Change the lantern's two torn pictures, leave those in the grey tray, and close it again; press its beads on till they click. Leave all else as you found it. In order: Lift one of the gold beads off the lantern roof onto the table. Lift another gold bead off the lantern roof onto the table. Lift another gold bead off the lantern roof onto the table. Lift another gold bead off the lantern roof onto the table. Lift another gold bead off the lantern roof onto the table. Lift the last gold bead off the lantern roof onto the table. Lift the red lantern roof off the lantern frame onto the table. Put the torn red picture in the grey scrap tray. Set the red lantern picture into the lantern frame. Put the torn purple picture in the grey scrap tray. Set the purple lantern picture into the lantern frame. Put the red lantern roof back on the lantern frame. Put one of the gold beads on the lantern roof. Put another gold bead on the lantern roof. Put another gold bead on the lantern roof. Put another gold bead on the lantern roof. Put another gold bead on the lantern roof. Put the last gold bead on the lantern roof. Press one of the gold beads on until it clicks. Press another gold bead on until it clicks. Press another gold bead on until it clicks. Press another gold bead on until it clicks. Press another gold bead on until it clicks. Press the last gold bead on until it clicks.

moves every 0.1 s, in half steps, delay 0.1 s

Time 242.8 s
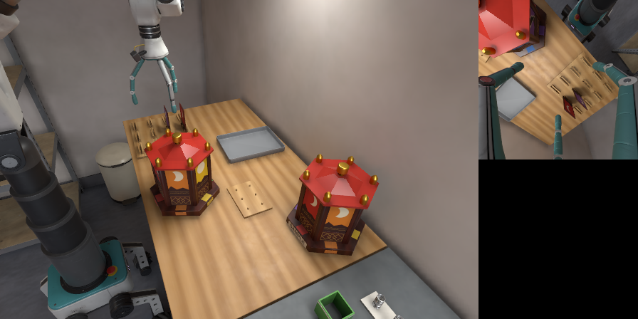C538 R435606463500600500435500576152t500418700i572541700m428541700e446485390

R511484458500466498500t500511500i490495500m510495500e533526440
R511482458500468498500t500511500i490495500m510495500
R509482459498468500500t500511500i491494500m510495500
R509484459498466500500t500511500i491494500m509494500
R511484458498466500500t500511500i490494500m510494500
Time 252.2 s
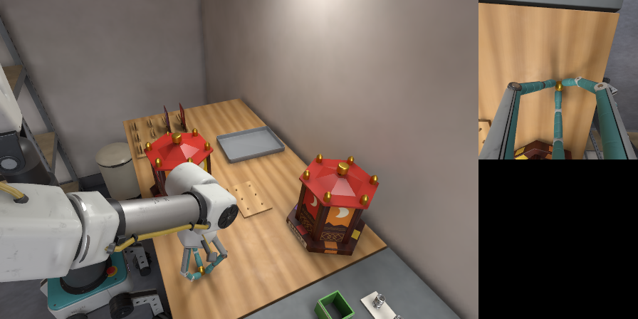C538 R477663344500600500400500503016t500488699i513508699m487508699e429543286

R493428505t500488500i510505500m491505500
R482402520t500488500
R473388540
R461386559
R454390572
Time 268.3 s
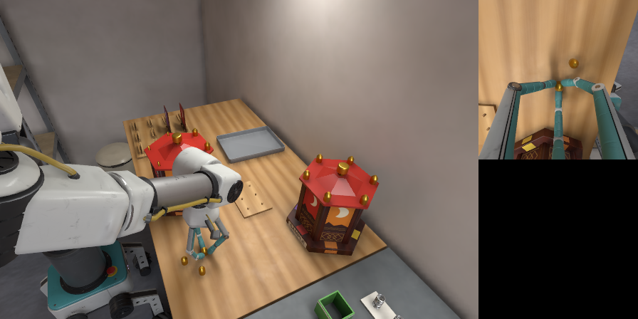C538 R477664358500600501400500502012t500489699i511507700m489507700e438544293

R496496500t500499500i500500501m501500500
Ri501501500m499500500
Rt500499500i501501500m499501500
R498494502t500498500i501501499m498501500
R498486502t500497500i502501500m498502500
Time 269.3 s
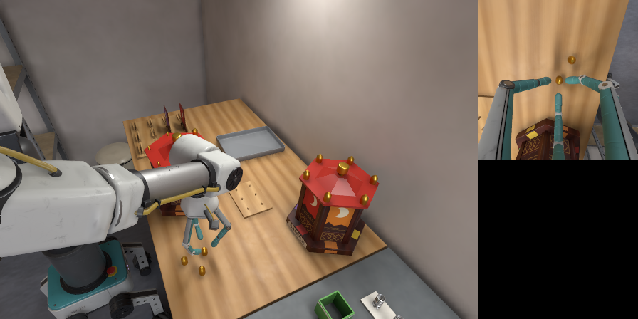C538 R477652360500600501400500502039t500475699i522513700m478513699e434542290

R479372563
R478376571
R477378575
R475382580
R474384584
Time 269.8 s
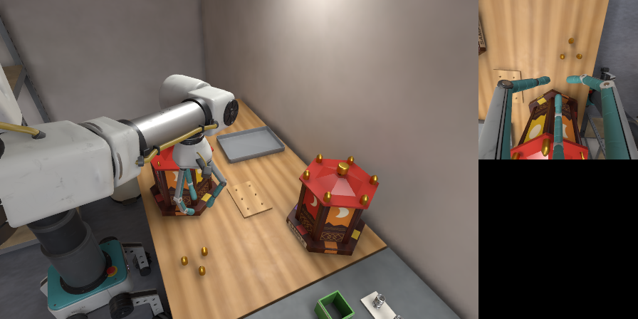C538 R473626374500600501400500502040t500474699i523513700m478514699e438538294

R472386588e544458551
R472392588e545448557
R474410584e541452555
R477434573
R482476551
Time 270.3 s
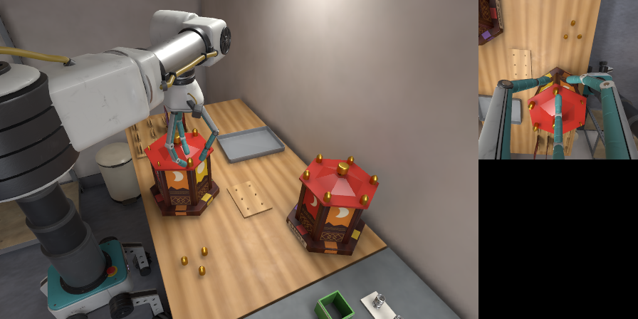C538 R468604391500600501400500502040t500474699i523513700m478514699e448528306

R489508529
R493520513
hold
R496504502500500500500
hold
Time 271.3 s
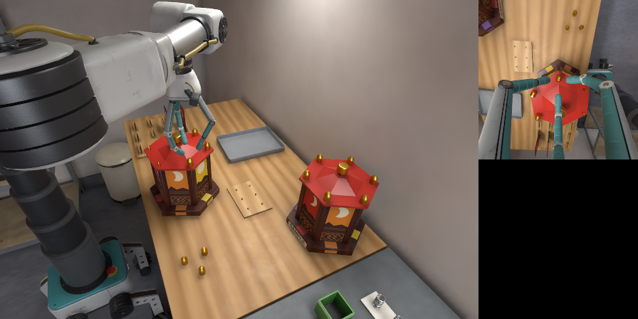C538 R466606396500600501400500502036t500476699i521512700m479512699e451528309

R496546500t500504500i496497500m504498500
R496546500498502500500i496497500m504498500
R498540500t500504500i496497500
R496532500t500504500i495497500m504498500
R498524500i495498500m503498500
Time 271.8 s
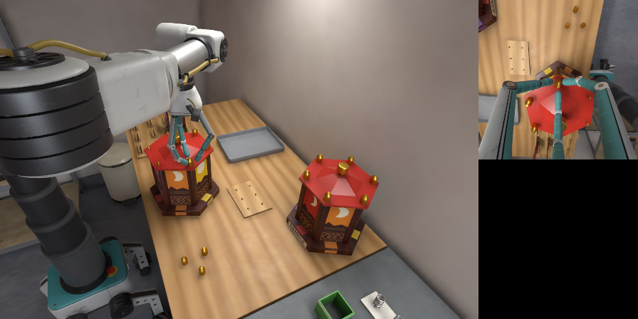C538 R466616396499600500400499503021t500483699i513507700m485509699e452532310

R496514500t500504500i495498500m503498500
Rt500504501i495497500m503498501
Ri500499500m504498501
Rt500504500m499500500
Rt500505498i491495497m507496497
Rt500511495i482490493m514492493
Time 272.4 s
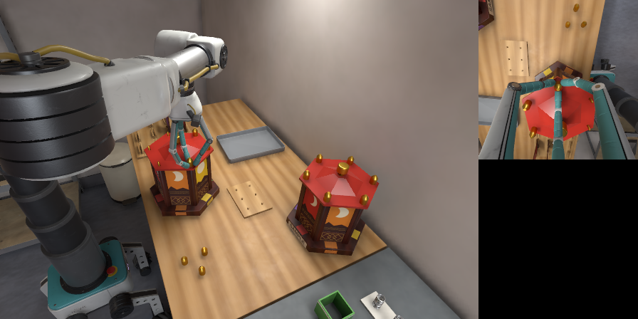C538 R466618396500600500400500503013t500488700i510506700m488507700e452533310

Rm516491494
Rm515492494
R498494502
R498492502
R498486502
R496480502t500511496i483490492m516493494
R496474502t500512496i481489491m518492493
R496470500t500514495i478487490m520490492
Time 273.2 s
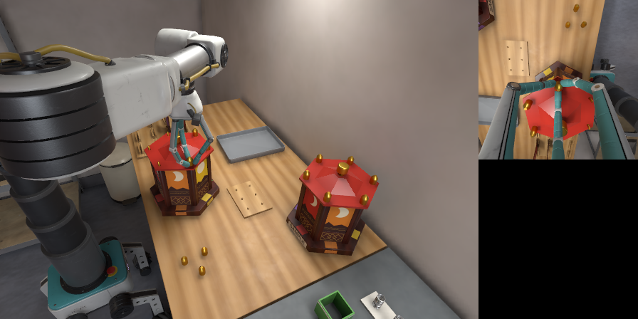C538 R466616396499600500400499503011t500489698i510506700m488507699e452532310

Rt500509497i484490493m515493494
R498490500
hold
Ri483491493
hold
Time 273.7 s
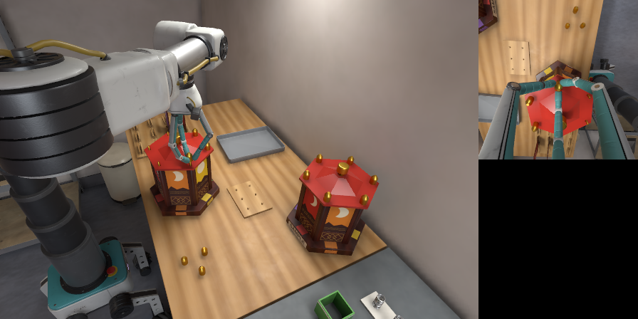C538 R466614396500600500400500503011t500488698i510504700m489508699e451531310

Ri482494493m513491495
R495492495t500508497i484496494m511491495
R496484480t500507498i485497495m510492496
R495492456t500506498i486497495m509492496
R493514428500498498500t500505499
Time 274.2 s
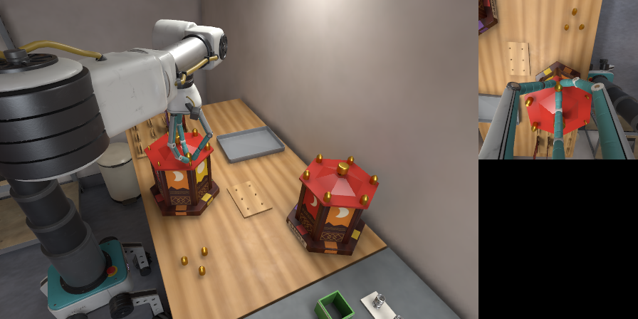C538 R466612393500600500400500503012t500488698i509506700m488507699e449532307

R491544410i488496495m510494496
R490570402i489495496
R491588408500500500500m511497496
R492604418i490494496
R494612432t500505498i491494496m511497497
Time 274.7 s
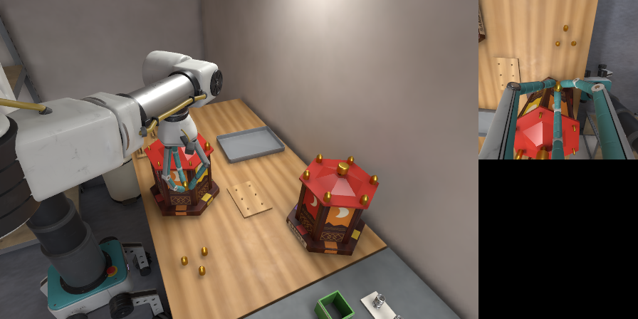C538 R465627375500600500400500503012t500488699i509506700m487507699e437539292

R496620446e473520473
R495624458e491514491
R494628470t500506498i489495496
R496618480i487495495m511494496
R497598490t500507498i486495495m512493495
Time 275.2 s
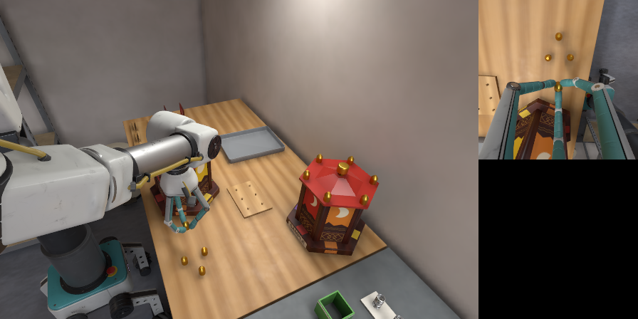C538 R465653366500600500400500503012t500488699i510505700m488508699e436543291

R496572497t500508498i485495495m513493495
R498548498t500506499i487496496m511494496
R496526500t500504499i489497497m509495497
Ri489496496
hold
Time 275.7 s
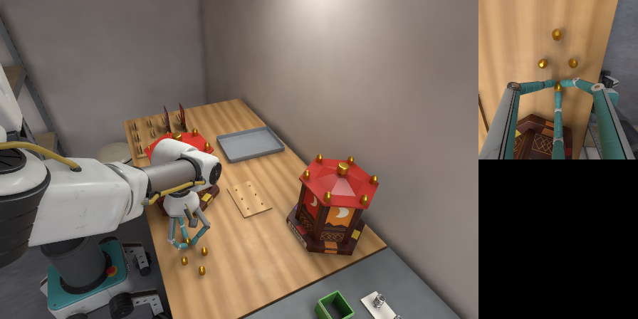C538 R465664365500600500400500503012t500488699i509506700m488507699e439545294

hold
Rt500504499i492497497m507497498
Rt500501499i497499499m503499499
Rt500499500i501500500m499500500
R498496500i501501500m499501500
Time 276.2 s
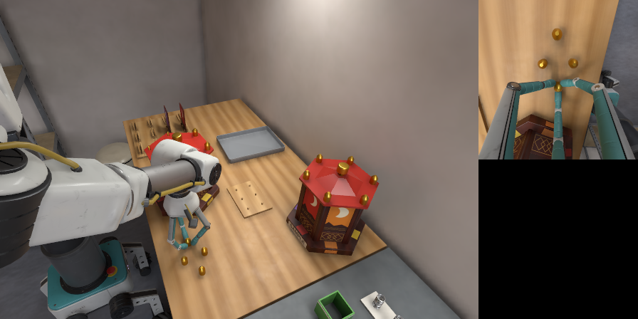C538 R465664365500600500400500503014t500487699i510506700m487508700e439545294

R498494500t500498500i502501500m498501500
R498488500t500497500i502501500m498501500
R496462502t500494500i506503500m496503500
R496432502t500489501i511506500m491505500
R497402506m493504500
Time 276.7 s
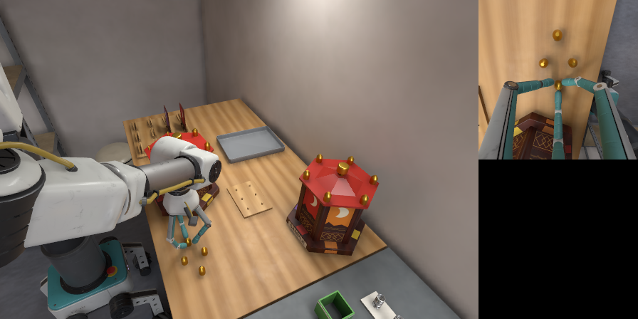C538 R465659365500600500400500503028t500480699i516509700m482511700e437544292

R497384510t500494500
R500374520
R503372528
R507374539
R508378549
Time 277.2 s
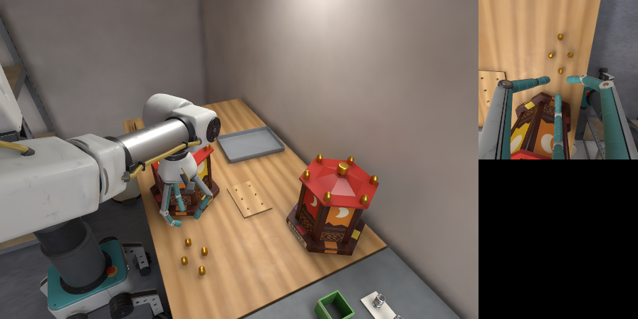C538 R466634369500600500400500503040t500474699i523513700m477513700e434540289

R509384561
R513388571e541462541
R514396581e551454552
R517402589
R518414597
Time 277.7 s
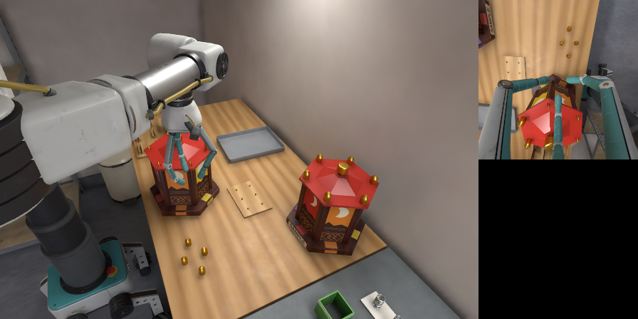C538 R469613382500600500400500503040t500474699i523513700m477513700e441535297

R521422604
R522436612
R522450616
R521474610
R518498597
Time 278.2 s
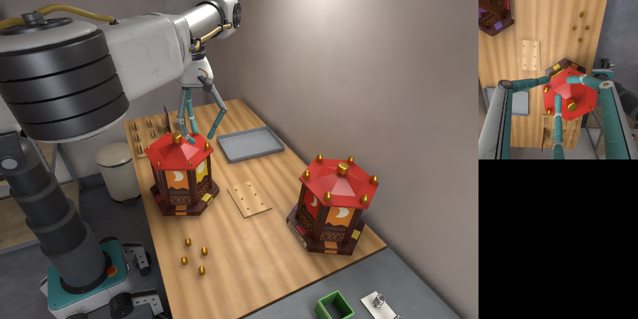C538 R474599407500600499400500503040t500474699i523513700m477513700e457525321

R512522565
R504538536
R502534514
R498518504
hold
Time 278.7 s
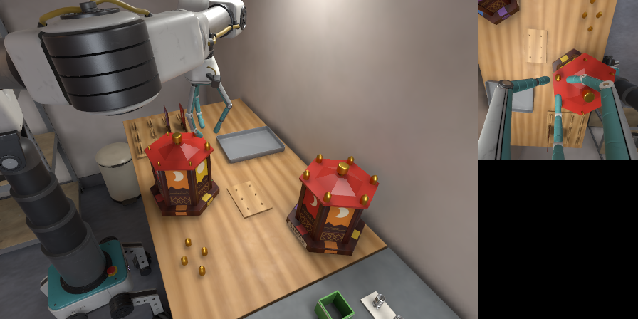C538 R476605415500600500400500503040t500474699i523513700m477513700e460526329

hold
hold
R498516500t500502500i497498499m503498499
R498536500t500505500i495497499m505497499e499510492
R498554498i495497500m505497500
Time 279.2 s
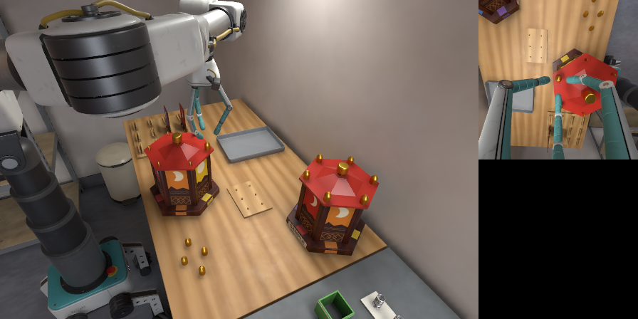C538 R476607415500600500400500503035t500476699i520512699m480512699e460527329

R498558500t500505500i496498500m504498500
R498550500t500504500i496498500m503498500
R498540500t500504500i496498500m504498500
R496522500t500504500i496498500m504498500
R496510500t500504500i496498500m504498500
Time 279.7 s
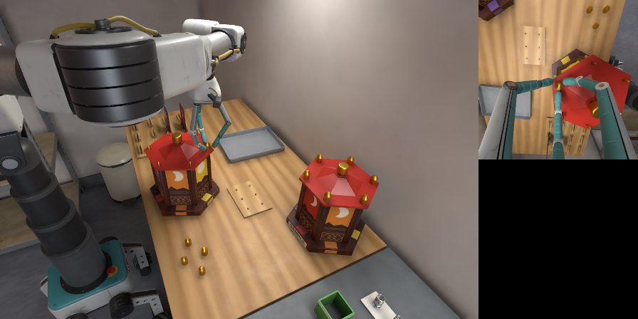C538 R477617415500600500400500503022t500483699i514508699m485509699e461530329

Rt500504500i496497500m504498500
Rt500504500i496497500m504498500
Rt500504500i496497500m499500500
Rt500501500i498499500m501499500
Rt500506497i491495496m509495496
Rt500511495i485491493m517491493
Rt500511496
Rt500510497
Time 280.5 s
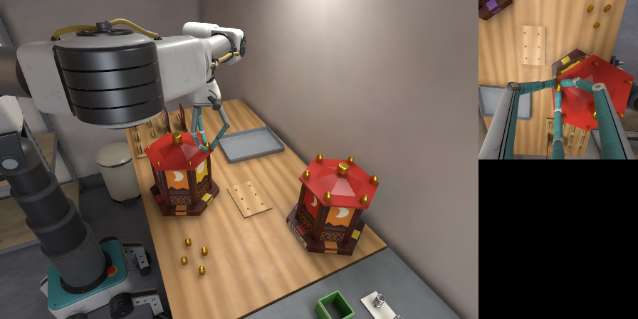C538 R476618415500600500400500503011t500489698i510506699m488506699e461531329

R498494500m515493495
R498490500
R498486500i485491494
R496480500t500510497i484490493m517492494
R496472500t500512496i482489492m520491492
R496468502t500514495i479487490m521490491
R496480502i479488490
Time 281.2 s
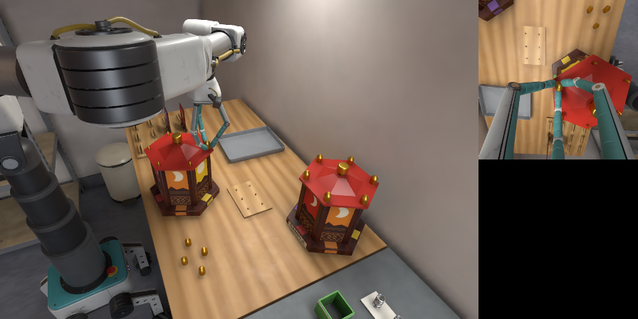C538 R476615415500600500400500503011t500489699i510506700m489506699e461530329

hold
Rt500513495
hold
hold
R501484488t500511496i481490492m518492493
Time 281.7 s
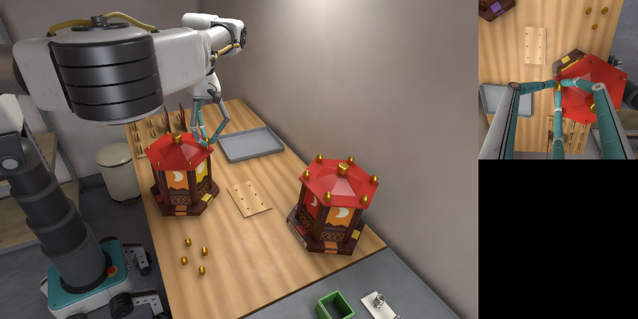C538 R477614415500600500400500503011t500489698i510506700m489506699e461529329

R507474471t500510497i483491493m516493494
R517480442t500509497i484491493m515494494
R524502417t500508498i485492494m514494495
R532530401e462518420
R532552397t500507498i486493494m513495495
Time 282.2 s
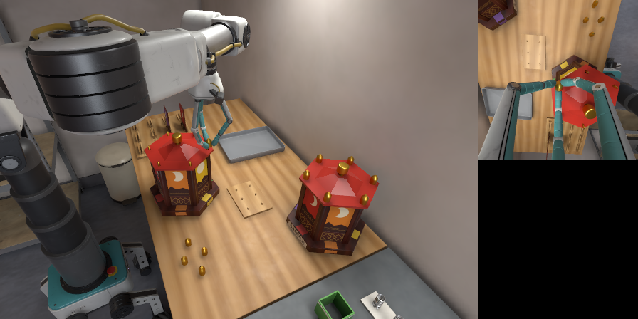C538 R479611407500600500400500503011t500489699i511506700m489507699e458529321

R531572406500500500500m512495495
R526588414
R523598427
R520606435m512495496
R516614448
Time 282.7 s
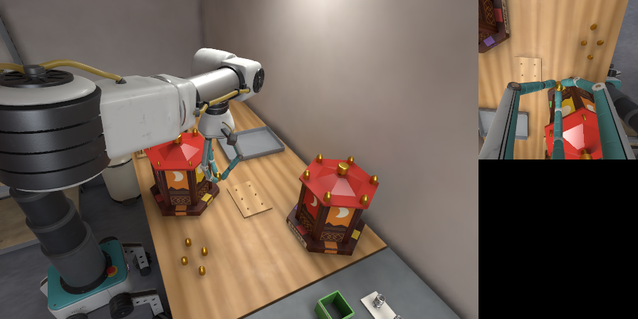C538 R486629386499600500400499503012t500488699i511506700m489507699e450537307

R511618460
R507620473e502532504
R504618481e507530511
R501600490
R499580494
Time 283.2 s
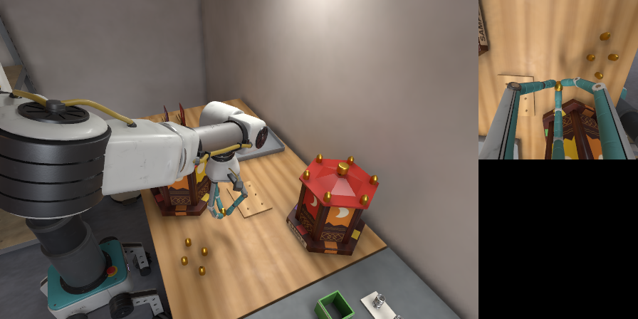C538 R489652379499600500400499503012t500489699i511506699m489507699e450543308

R498554498
R498534500
hold
hold
hold
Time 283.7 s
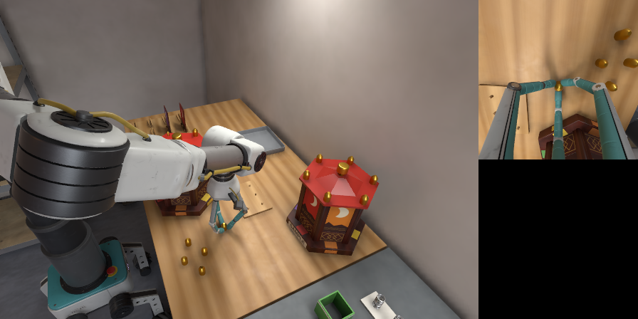C538 R489664378500600500400500502012t500489699i511506699m489507699e452547311

hold
Rt500503499i493497498m506498498
Rt500499500i500500501m500500501
Ri501500500m499500500
R496494500t500498500i501501500m499501500
Rt500498500i501501499m498501499
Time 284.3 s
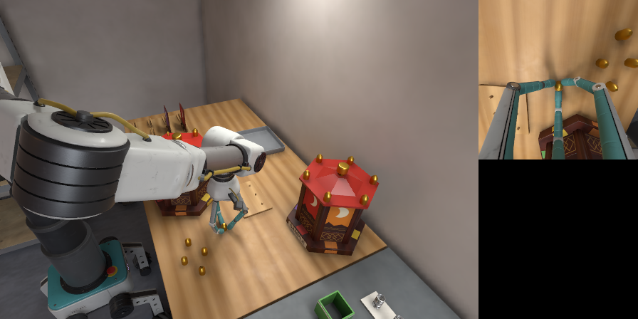C538 R489664378500600500400500503015t500487699i512507700m488507700e452547311

R498486500t500497500i502501500m498502500
R498460502t500492500i507504499m493504500
R496426502t500489500i510506500m491505500
R495394507
R491374511
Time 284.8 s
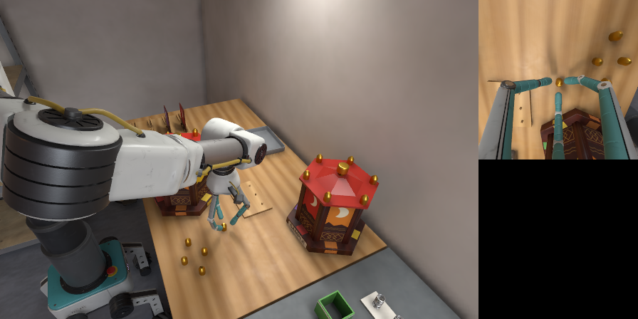C538 R489657379500600500400500503034t500477699i520511700m480512699e451545309

R488364520e487458479
R483362530m499500500
R479366541
R474370551
R467378562
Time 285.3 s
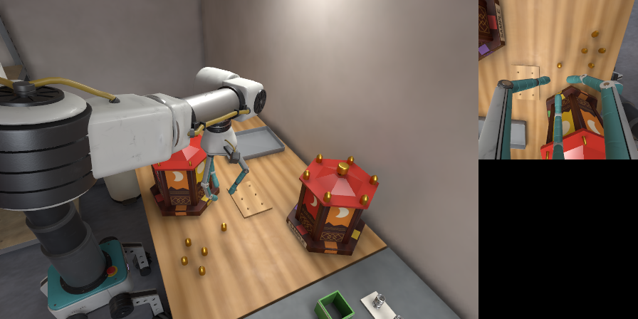C538 R487629384500600501400500503040t500474699i523513700m477513699e449537305

R463384575
R458394586e528458549
R455404596
R452416604
R447430611
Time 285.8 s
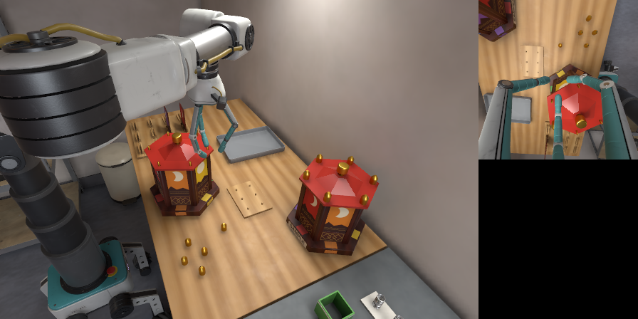C538 R478605403500600500400500503040t500474699i523513700m477513699e456527318

R444446618
R442460622e534470599
R446484617e530478599
R450506607
R463532575
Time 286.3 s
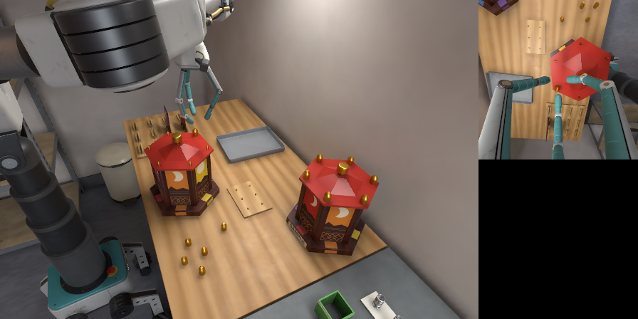C538 R468598427500600500400500503040t500474699i523513700m477513699e463521339

R477544543
R488538518
hold
hold
hold
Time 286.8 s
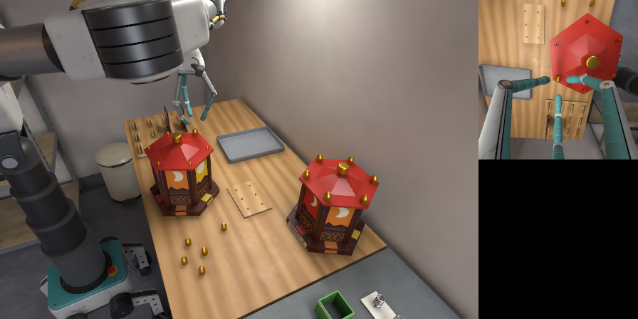C538 R465605433500600500400500503040t500474699i523513700m477513699e465524345

hold
R498516500t500502500i497499500m502499500
R500536500t500504500i495497500m504498500
R500554500
R500558502t500504500i495497500m504498500
R498550502t500504500i495497500m504498500
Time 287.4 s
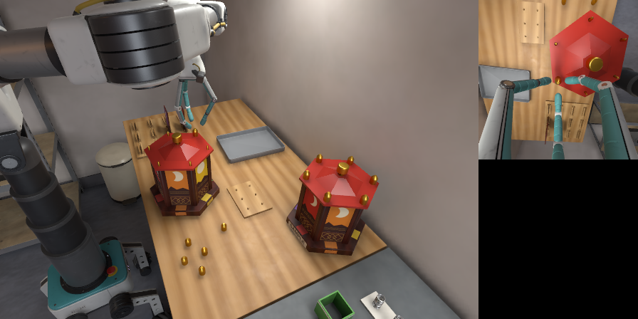C538 R465611433500600500400500503031t500478699i518510700m481511699e465527345

R496538502t500504500i495497500m504498500
R496522500t500504500i495497500m504498500
R496510500t500504500i495497500m504498500
Rt500504500i495497500m504498500
Rt500504500i495497499m504498500
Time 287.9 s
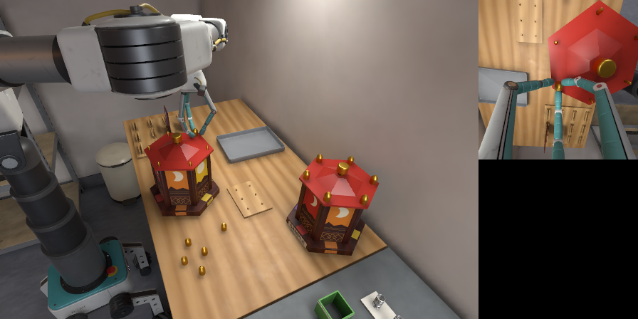C538 R465618433500600500400500503018t500484699i512507700m486509699e466530346

Rt500504500i500500499m499500500
Rt500504500m499500500
Rt500502499i495497498m504497498
Rt500507497i486492495m513492495
Rt500513495i478487491m520488492
Rt500515494i477487490m521489491
R498494500t500509497i484491494m515494495
R498490500
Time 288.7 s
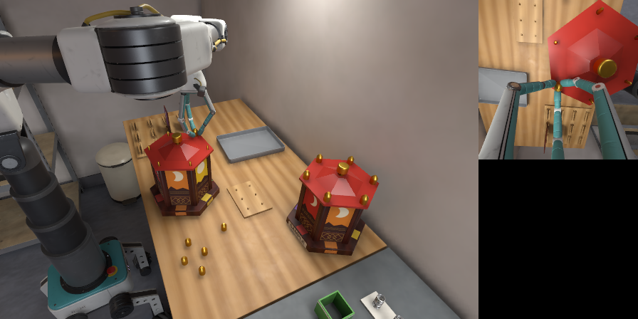C538 R465618433500600500400500503011t500489698i510506699m488506699e466530346

R496486500i484490494m515495495
R496480502t500510497i483489493m517494494
R496474502t500511496i481488492m519492493
R496468502t500513495i478487490m520492492e497482492
R496478500t500511496i479489491m517491493
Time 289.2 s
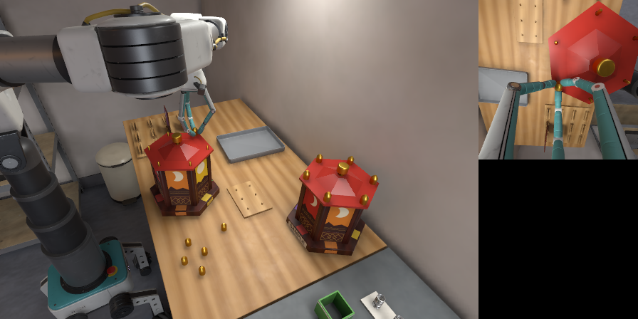C538 R465615433500600500400500503011t500489698i511504700m490508699e465528345

Rt500508497i482494493m512490495
Ri480496493m511488495
Rt500508497i480496492
Rt500509497i480495492m513489494
Rm515489493
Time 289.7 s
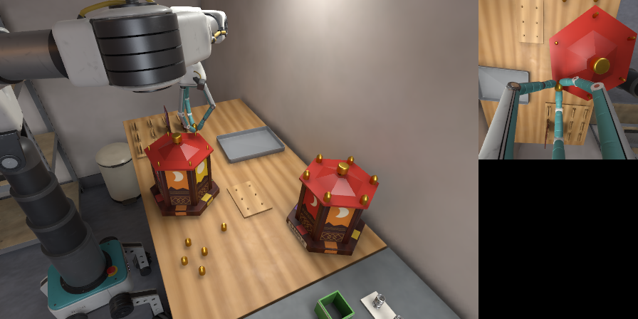C538 R465613433500600500400500503011t500489698i510504699m488507700e465527345

R499484492i483494494m515491494
R501458478t500508498i484495494m514492494
R506442451t500507498i485496494
R512440418i485496495m513492495
R515456389
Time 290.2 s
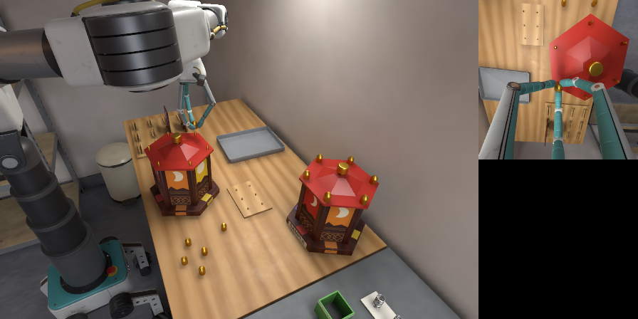C538 R467607428500600500400500503011t500489698i509504699m488507699e463525337

R521474375t500507498i486496495
R520496369
R521518371e443524380
R519538375
R520556383
